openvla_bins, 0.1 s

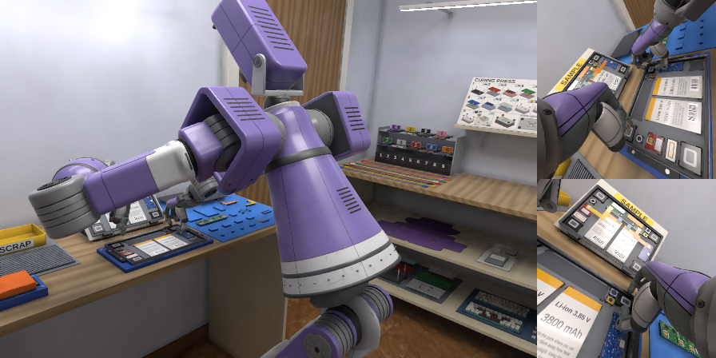R -307 161 1285, -17 93 33, -72 -34 61, 17, tips 18 25 107, 17 69 108, 6 44 73, -10 40 64. L -417 150 1125, -5 97 24, 5 24 -97, 0, tips 21 -44 80, 17 -48 125, 7 -43 74, -10 -40 66. Base. Camera 1316, 5 -97 -25

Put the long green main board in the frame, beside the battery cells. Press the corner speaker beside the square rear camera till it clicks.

128 128 128 128 128 128 44 128 128 128 128 128 128 128 128 128 128 128 128 128 128 128 128 128 128 0 128 128 128 128 128 128 128 128 128 128 128 128 128 128 128
